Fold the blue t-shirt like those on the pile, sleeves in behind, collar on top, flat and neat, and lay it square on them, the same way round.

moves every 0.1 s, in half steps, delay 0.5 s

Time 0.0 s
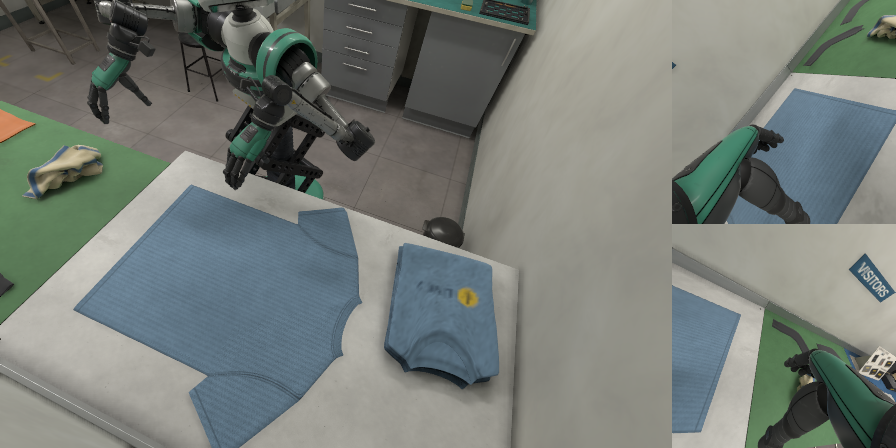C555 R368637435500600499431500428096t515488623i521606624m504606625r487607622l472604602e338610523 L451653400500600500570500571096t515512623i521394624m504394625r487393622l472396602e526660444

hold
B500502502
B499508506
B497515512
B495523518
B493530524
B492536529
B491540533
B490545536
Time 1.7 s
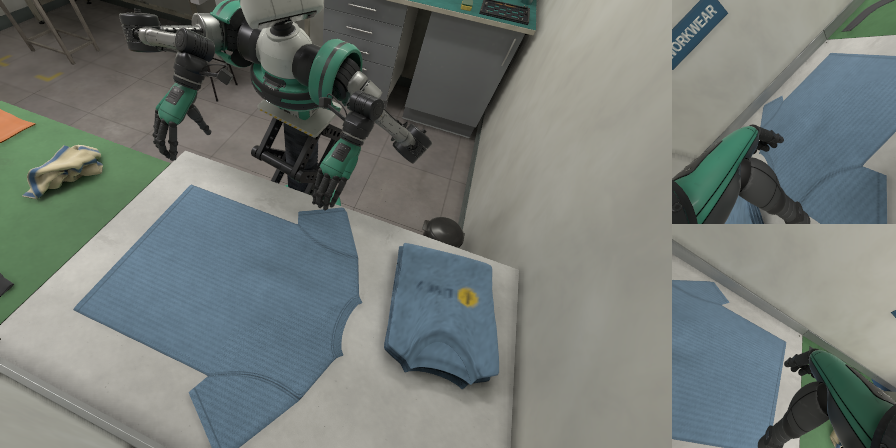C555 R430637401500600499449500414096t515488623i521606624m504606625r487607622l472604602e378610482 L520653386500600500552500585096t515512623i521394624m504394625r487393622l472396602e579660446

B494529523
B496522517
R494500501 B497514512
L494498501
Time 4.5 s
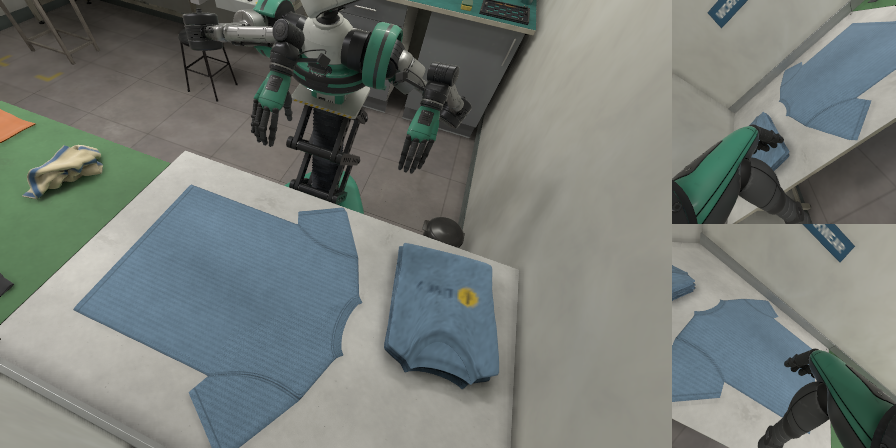C555 R472637423500600499463499407096t515488623i521606624m504606625r487607622l472604602e411610493 L563653422500600500539500592096t515512623i521394624m504394625r487393622l472396602e616660491

hold
hold
hold
hold
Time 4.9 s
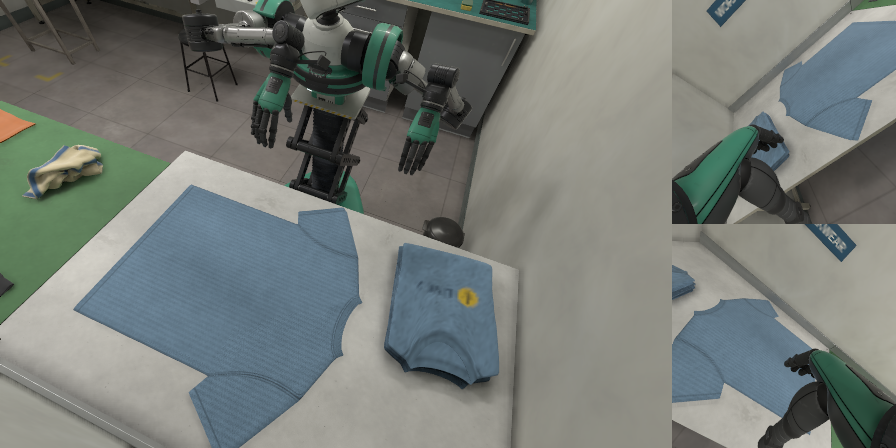C555 R472637424500600499463499407096t515488623i521606624m504606625r487607622l472604602e411610493 L563653423500600500539500592096t515512623i521394624m504394625r487393622l472396602e616660491

R500488503e501484506 L500490503e495500496
R500472503e503460512 L502474501e489492492
R500454503e505440516 L502456501499500502500e489476492
R500444503497500500500e507436518 L499446504e490464490
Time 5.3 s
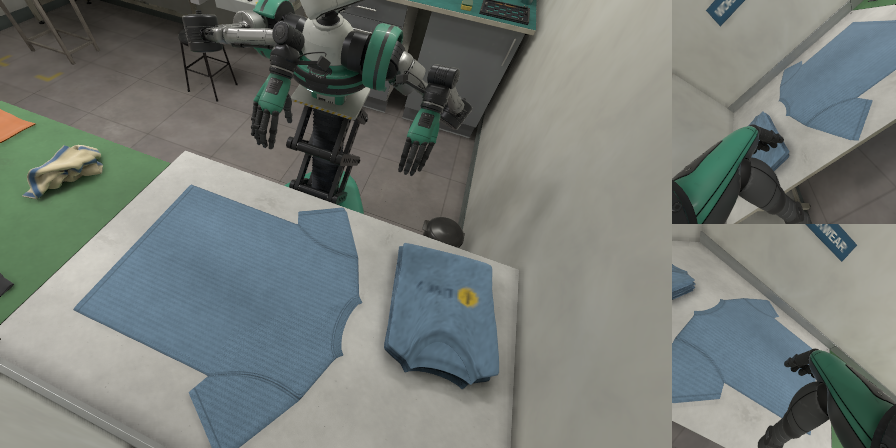C555 R472637423500600499463500407096t515488623i521606624m504606625r487607622l472604602e411610493 L563653422500600500539500592096t515512623i521394624m504394625r487393622l472396602e616660491

R500446503e508438516 L498446503e493458490
R500454500500500500500e508444513 L500452500e495458494
R500462497e507450510 L500460497e495462496
R500466497e506456509 L500464497e494468498
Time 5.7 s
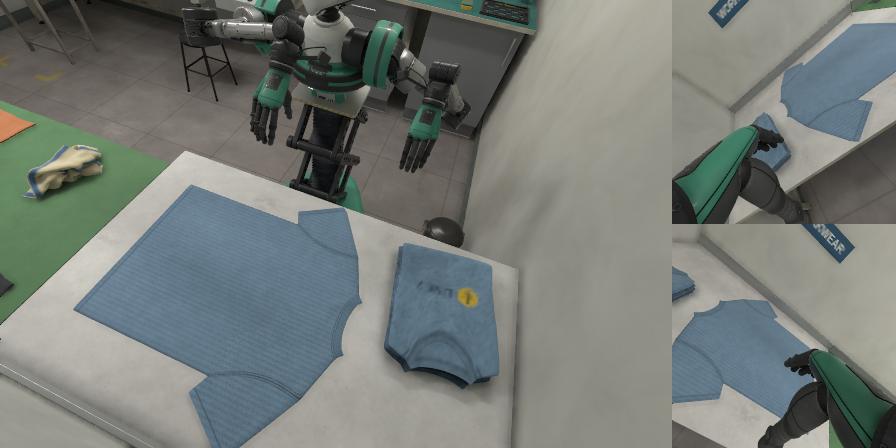C555 R472631424500600499463500407096t515488623i521606624m504606625r487607622l472604602e412603495 L563647422500600500539500592096t515512623i521394624m504394625r487393622l472396602e614657490

R498470499e503458510 L498468499e491472498
R498482499e501466508 L498482499501500498500e488482503
R498494499501500498500e500482503 Le490494503
hold
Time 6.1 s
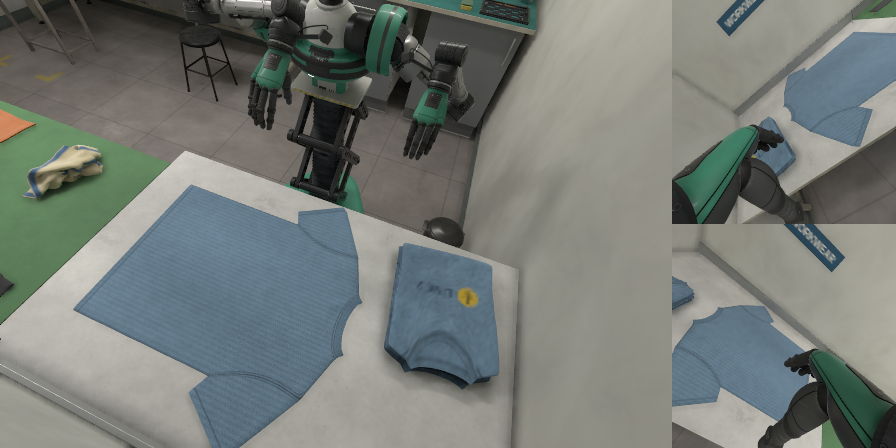C555 R472621424500600499463499407096t515488623i521606624m504606625r487607622l472604602e414591498 L563637423500600500538500592096t515512623i521394624m504394625r487393622l472396602e613649488

hold
R500496500
hold
R493500502t500505501i500495501m500495500r500495500l500497502 L496500502t500495501i500505501m500505500r500505500l500503502
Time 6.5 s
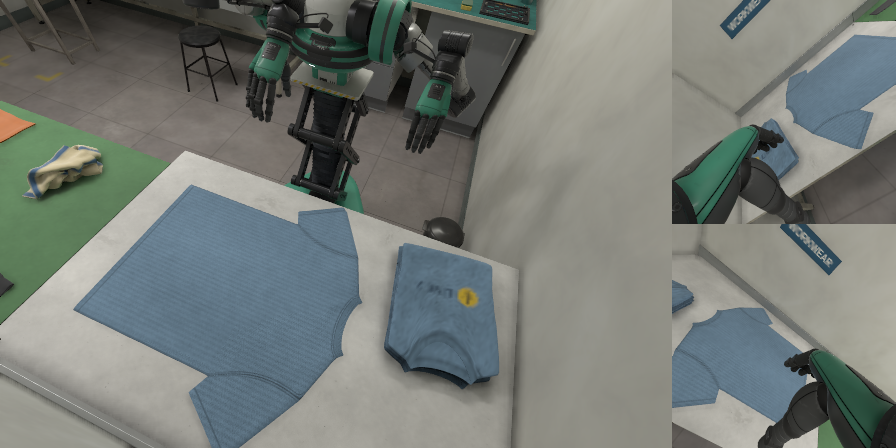C555 R472616424500600499463499407096t515488623i521606624m504606625r487607622l472604602e414584500 L563632422501600500538500592096t515512623i521394624m504394625r487393622l472396602e611644488

R478508503t500510501i500490501m500489500r500489500l500492504 L487506498t500490501i500510501m500511500r500511500l500508504e512486507
R462516504t500511501i500488501m500488500r500488500l500491504 L476512495t500489501i500512501m500512500r500512500l500509504e518478509
R452520504t500512500i500488500m500488500r500488500l501492504 L470516493t500487500i500512500m500512500r500512500l501508504e513482502
R448524503t500512500i500489500m500488500r500488500l501494503 L467520490t500488500i500511500m500512500r500512500l501506503
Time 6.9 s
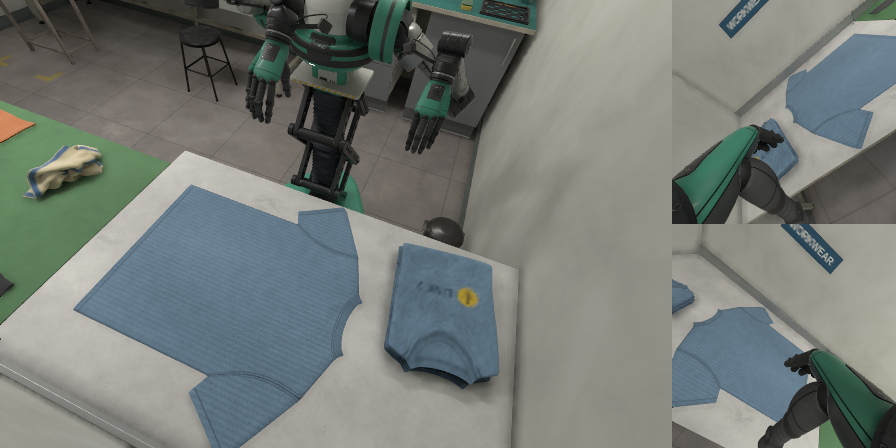C555 R472617423501600500463500407096t515488623i521606624m504606625r487607622l472604602e414584500 L563633422501600500538500592096t515512623i521394624m504394625r487393622l472396602e611645488

R443526503t500512500i500489500m500488500r500488500l500491502 L466522489t500488500i500511500m500512500r500512500l500509503
R440528503t500513500i500489500m500488500r500488500l500490502 L463524490t500487500i500511500m500512500r500512500l500510502
R438530503t500503500i500499500m500499500r500495500l500492500 L462526491t500497500i500501500m500501500r500505500l500508500
R434534505t501513499i500494500m500497500r500496500l500495499 L460528490t501487499i500506500m500503500r500505500l500505499
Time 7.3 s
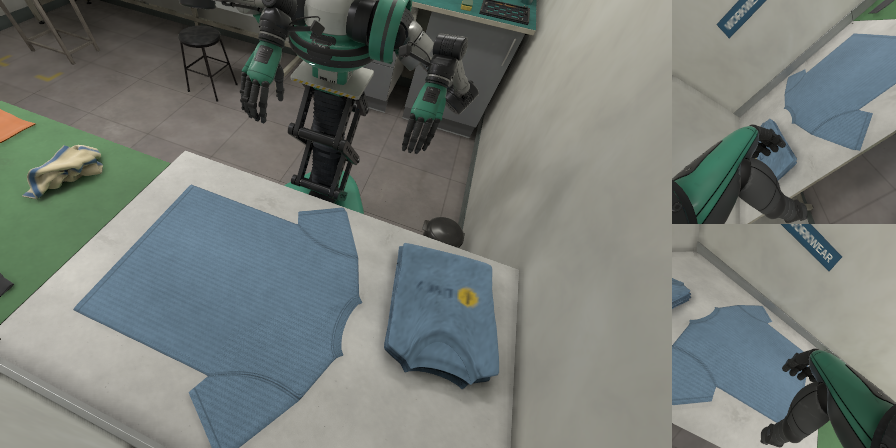C555 R465620424501600499463500407077t515500624i521592626m504593625r488593622l472595607e409586503 L559636421501600500538499592077t515499624i521408626m504407625r488406622l472405607e613641489

R431536506t500501500m500496500r500497500l499504498 L458532489t500499500i500504500m500504500r500503500l499496498
R429538505t500503500m500495500l499500499 L458536489t500497500m500505500r500504500l499500499e491504486
R428542503t500501500m500499500r500498500l500497500 L458538489t500497500i500503500m500501500r500502500l500503500
R426544505t501515497i500492498m500497499 L458540489t501484497i500509498m500503499
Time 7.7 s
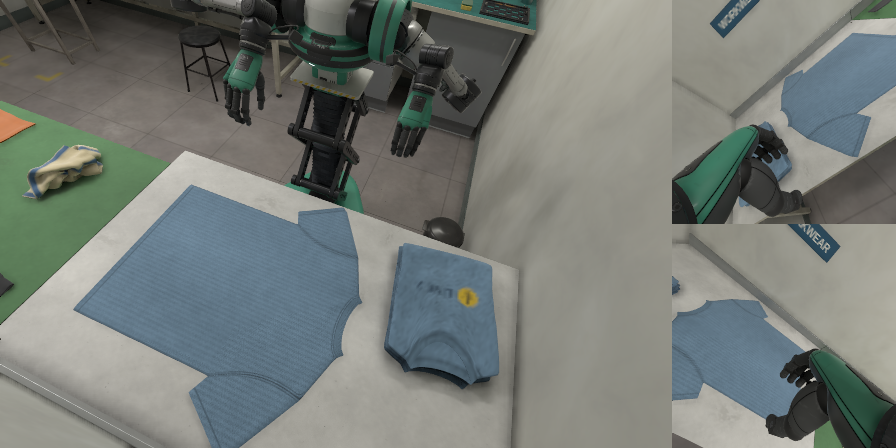C555 R453626424501600499463500407051t515514624i521580626m504580625r488579622l473582611e401591508 L551641419501600501539499592050t515486624i521420626m504420625r488420622l473418611e614639487

R426548505t500501500i500498500m500499500l500498500 L458542489t500498500i500502500m500502500l500502500
R426550505i500501500m500498500l500499500 L458544489t499505500i500498500l500501500
R426554505502500501500i500504501 L460546490
R428554506 L462548491
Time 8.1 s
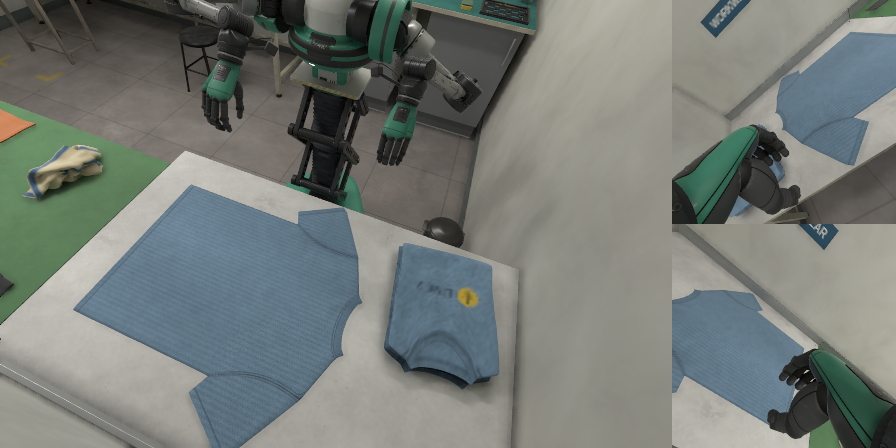C555 R438635425501600499463499407043t515518624i521576626m504577625r488577622l472581609e393596516 L542649417501600500539499592043t515481624i521424626m504423625r488424622l472419609e613638484

R429556505t500498500 L464550491499500502500
R434560505 L468552493
R436564505 L469552494
R439564505 L472554494
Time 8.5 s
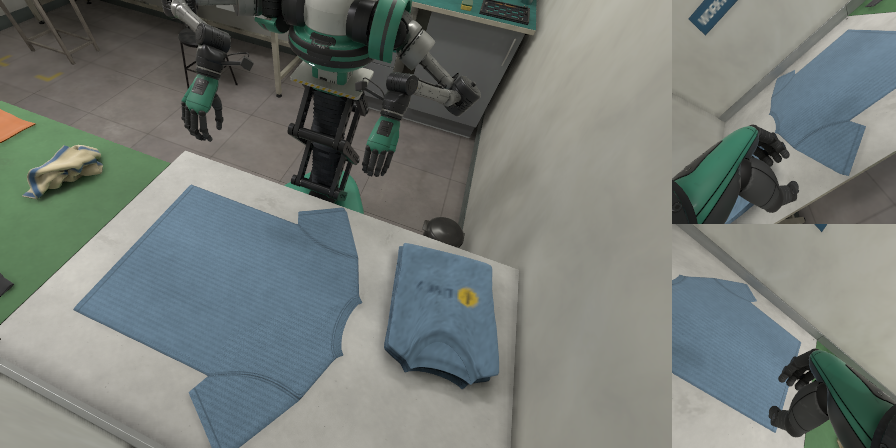C555 R422645426500600500463500407040t515520624i521574625m504575625r488576622l473578609e388601524 L534658415501600500539499592040t515480624i521425625m504425625r488424622l472422609e610639480

R445566504 L474554495
R448568503 L478552496
R455568504 L480552497
R460568503e499516504 L482552497
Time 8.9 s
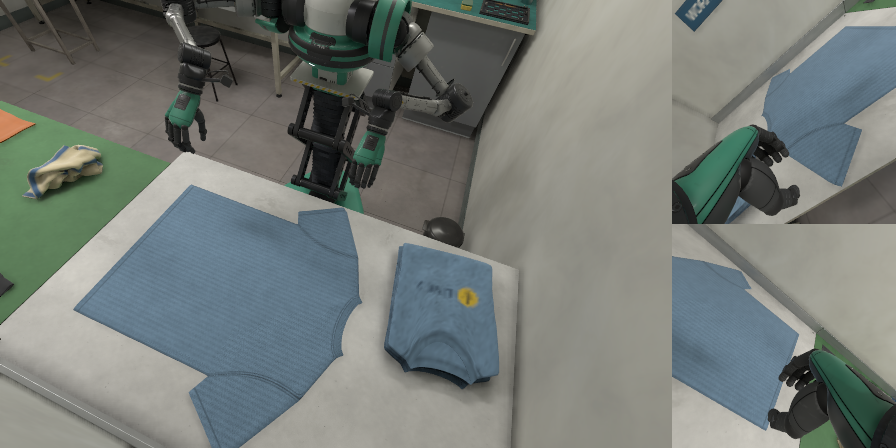C555 R406660427500600500463500407042t515518624i521575626m504575625r488576622l473578609e384607530 L526671413500600500539500592042t515482624i521425625m504425625r488424622l473422609e605645479

R466568502 L486550499
R473566502499502502500 L488548499
R479564502 L490546500
R483560502 L492544501
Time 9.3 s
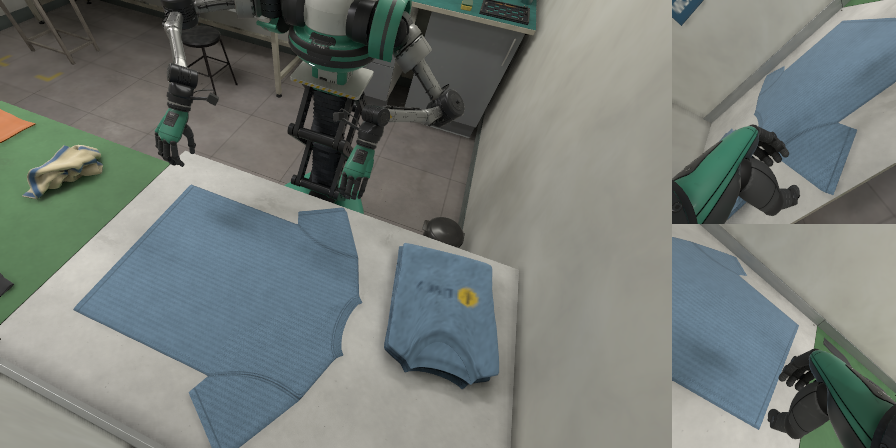C555 R396673428500600500463500407042t515518624i521575626m504575625r488576622l473578609e383612533 L521681412500600500539500592042t515482624i521425625m504425625r488424622l473422609e601651480

R489558502 L493540500
R493554502 L496536499
R494548501 L496532502
R497534500 L499524502500498500500
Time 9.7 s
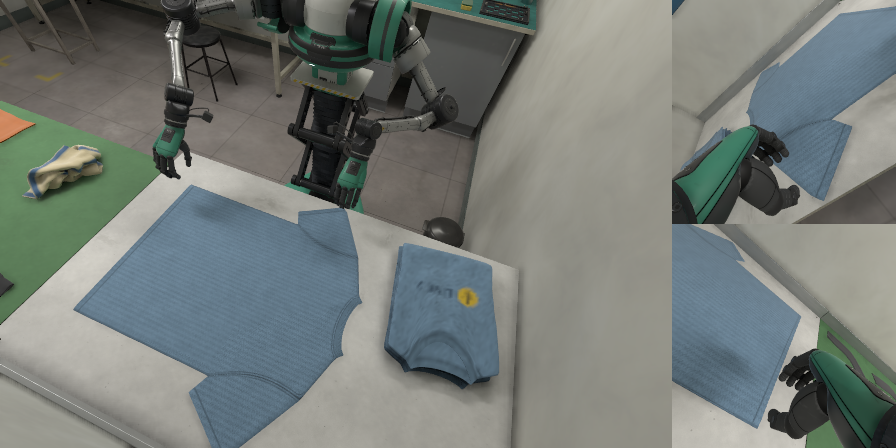C555 R390687428500600500462500408042t515518624i521575626m504575625r488576622l473578609e384616532 L519691412500600500539500592042t515482624i521425625m504425625r488424622l473422609e598655481

R500516500 L499510502
L500502500
hold
hold
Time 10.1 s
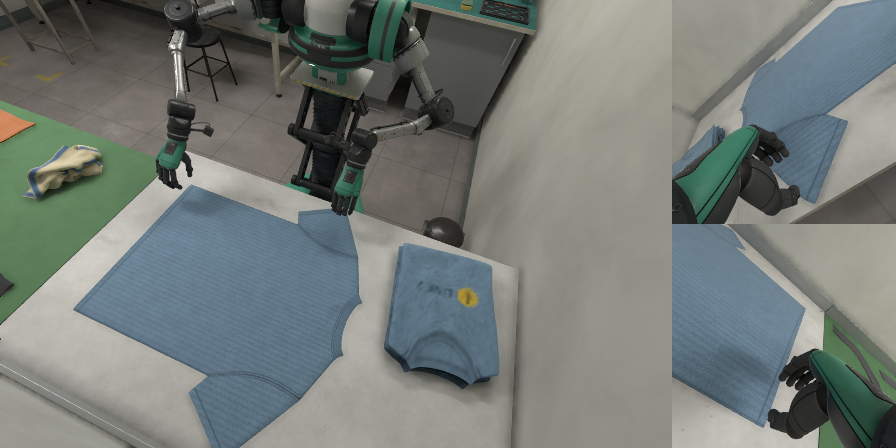C555 R388700428500600500462500408042t515518624i521575626m504575625r488576622l473578609e385621531 L517700412500600500539500592042t515482624i521425625m504425625r488424622l473422609e597657483

R500504500 L500504500
R501514498 L500512500497500500500
R501522498497500500500 L498522499
R501526498 L498526499496500502500
R501528498496500502500 L497528500
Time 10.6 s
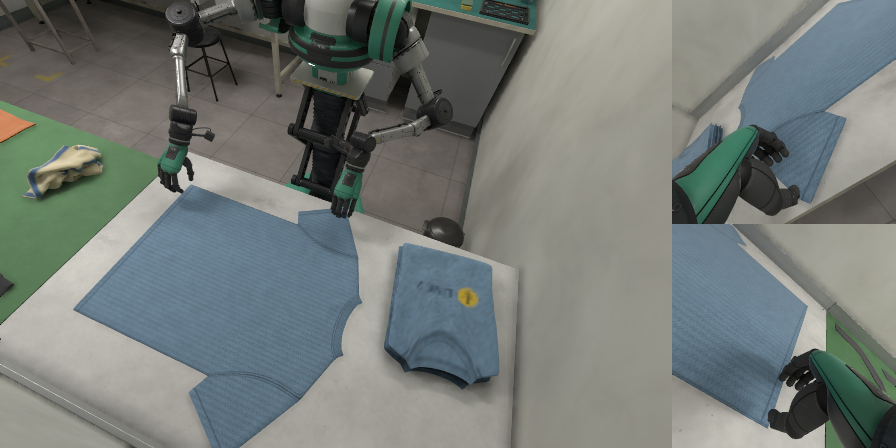C555 R388701428500600500462500408042t515518624i521575626m504575625r488576622l473578609e386622530 L517701412500600500538500593042t515482624i521425625m504425625r488424622l473422609e596658483

R502528497 L500526500496500502500
R501522498 L500520500
R500512500 L500512500
R502508501 L500508500
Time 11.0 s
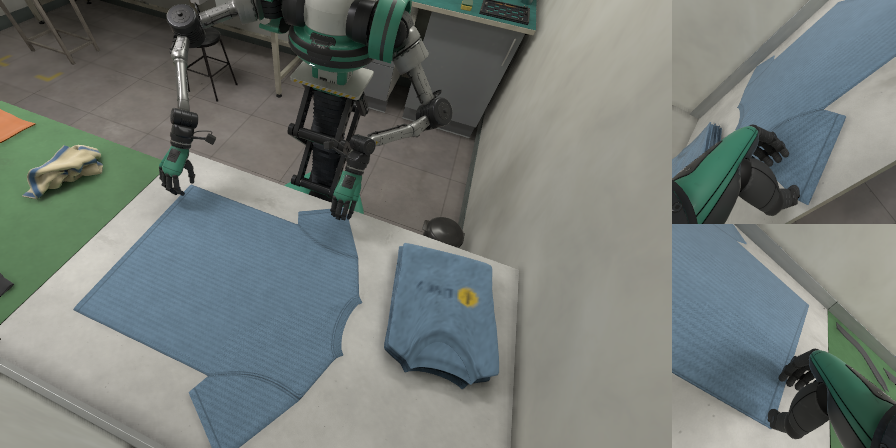C555 R388705428500600499462498408042t515518624i521575626m504575625r488576622l473578609e387624529 L517705412499600498538502592042t515482624i521425625m504425625r488424622l473422609e596659485

R502508501 L500506500
R500508500500498500500 L500508500
L498508499
R502506501500500500500 L498506499
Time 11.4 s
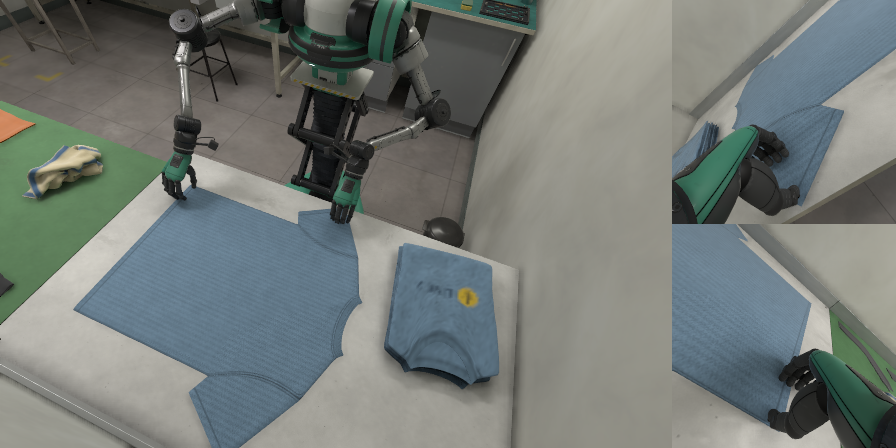C555 R388709427499600497462497408042t515518624i521575626m504575625r488576622l473578609e388626528 L517709412498600497538504592042t515482624i521425625m504425625r488424622l473422609e596660486

Ri500501500 L498506499t500500501
R500508500t500500501m500501501
L500508500
Lt501500500
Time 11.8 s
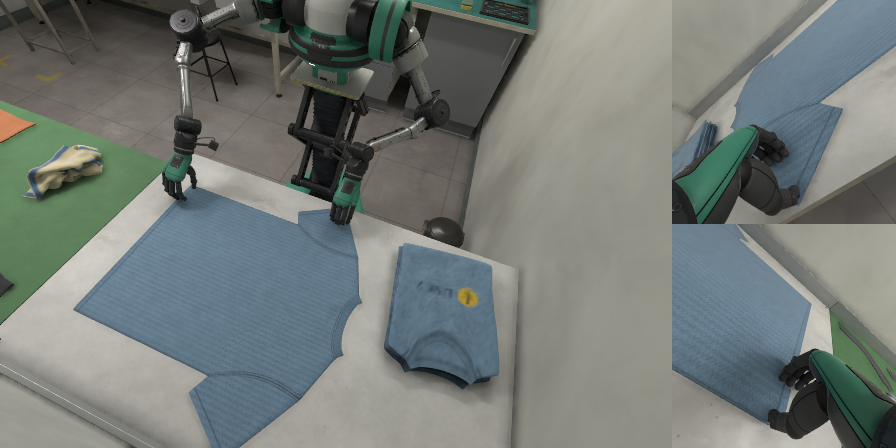C555 R388710427499600497462497407042t515518624i521575626m504575625r488576622l473578609e388626528 L517711412498600496538504592042t515482624i521425625m504425625r488424622l473422609e595661487

R499508502m500501500
L501506498
R500506500
Rt500499500 L500506500t501501501
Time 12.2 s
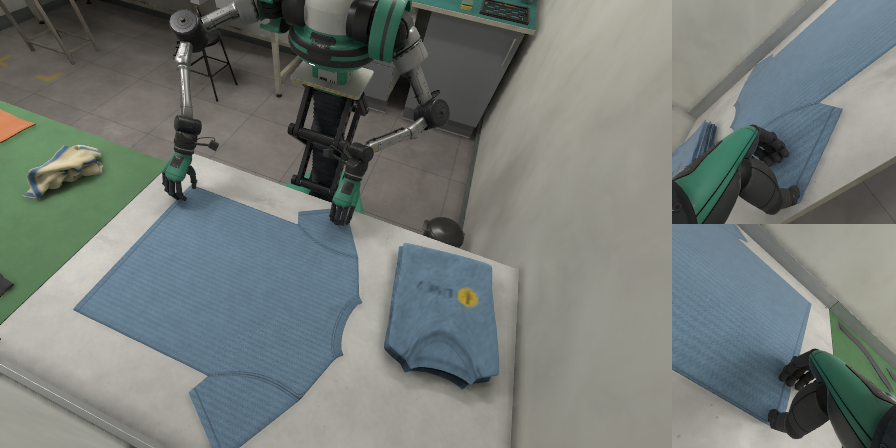C555 R388709427499600497462497408042t515519625i521576626m504576626r488576622l473578609e388626528 L517711412498600497538504592041t514481624i521425625m504425625r488424622l473422609e595661486

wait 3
Lt502501500
hold
Lt502502500
hold
Rt501499500
hold
R500508500503500500500 L500508500503500500500
R500508500504500498500t501498500m500500499 L500508500505500496500
Ri500499500 L500506500
Rt500501500i500498500m500498500r500498500l500499500 L500506500503500500500t501500500i500502500m500501500r500502500l500501500
Rt500507499i500497499m500499500r500494500l500494500 Lt501494499r500506500l500506500
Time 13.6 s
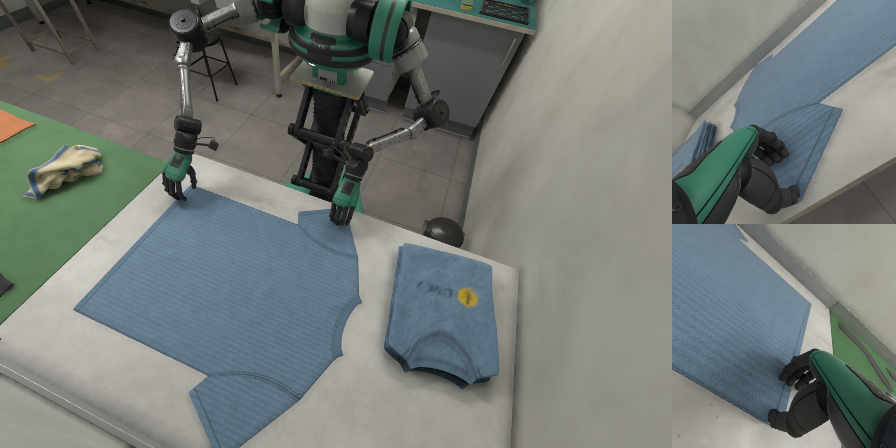C555 R388709427499600497462497408042t515519624i521576626m504576625r488576622l473578609e388626528 L517711411498600497538504592041t515481624i521425625m504425625r488424622l473422609e595661486

Rt501516497i500493499m500497500 Lt501487498i500506499m500503499
Rt502522495i500489498m500495499r500496500 L502508501t501482497i500509499m500505499r500504500l500505500
Rt501515497i500491499r500497500l500497500 Lt500488498i500507499r500503500l500503500
Rt500504500i500495500r500496500l500496500 Lt500496499m500503500r500504500l500504500
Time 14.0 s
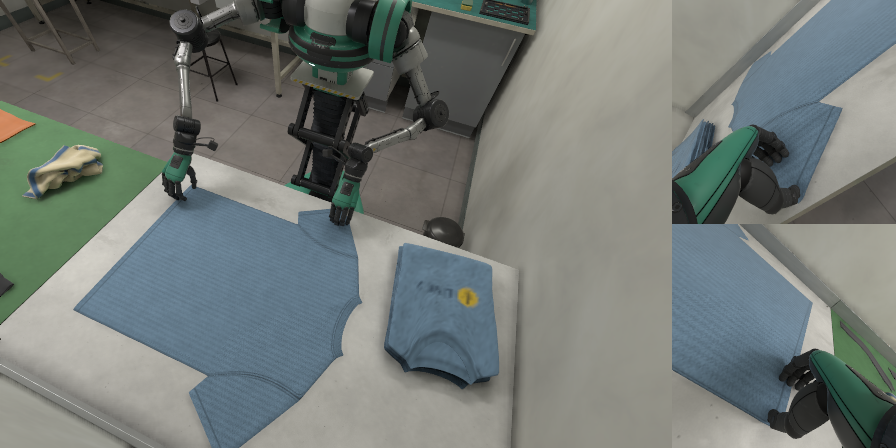C555 R388710427500600498462498408042t515518624i521575625m504575625r488576622l473578609e388626528 L517711411500600499538501592041t515482624i521425625m504425625r488424622l473422609e594661485

R499506502t499496502m500498501r500495500l500495500 Lt500502501i500502500m500502500r500505500l500505500
R500508503t499494502i500500501r500496500l500496500 L502508501t499505502i500501501m500502501
Rt499495502m500498501r500496500l500496500 Lt499505502i500500501m500501501
Lr500502500l500502500
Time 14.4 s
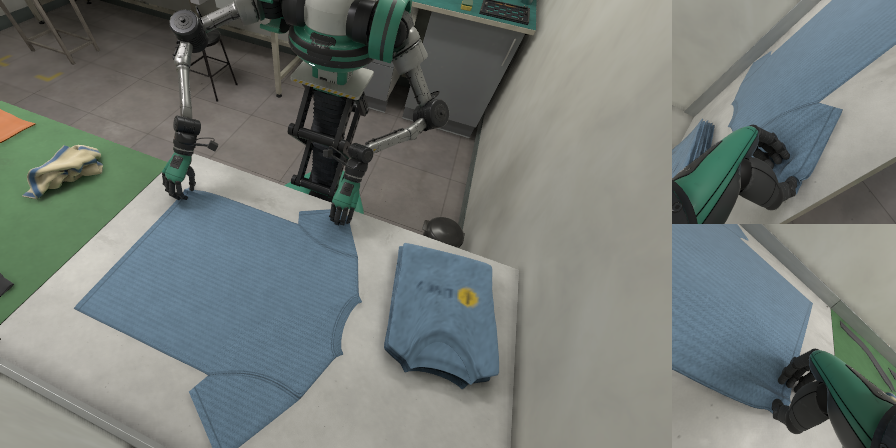C555 R388710427500600498462498408016t516537621i521566624m504570624r488570622l472572609e388626528 L517711411499600499538501593020t516466622i521432624m504430624r488430622l472428610e594661486

Rt500497501 Lm500501500r500502500l500502500
Rt500496500i500502500m500500501r500501500l500501500 Lt500503500m500500501r500499500l500499500
Rt500493501i500504501m500503501r500506500l500506500 Lt500506500i500497500m500498500r500495500l500495500
Rt500491501i500506501m500504501r500509500l500509500 Lt500508501i500496501m500496501r500492500l500492500
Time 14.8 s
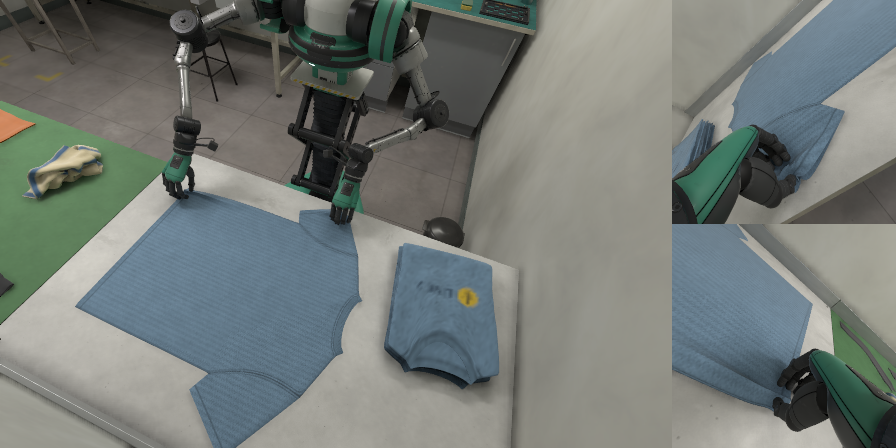C555 R388710427500600498462498408019t515533623i521565625m504568624r488565622l472567610e388626528 L517711411499600499538502593021t515469623i521433625m504432625r488435622l472433610e594661486

Rt500492501i500506500 L500508503t500507501i500495500m500495500r500493500l500493500
Rt500493501i500506501m500504501 Lt500507501
Rt500494501i500506501 L500508500i500496501m500496501
R499508502m500504501 Lt500506501i500497501
Rt500499500i500501500m500502500r500498500l500498500 Lt500502501i500500501m500500501r500502500l500501500
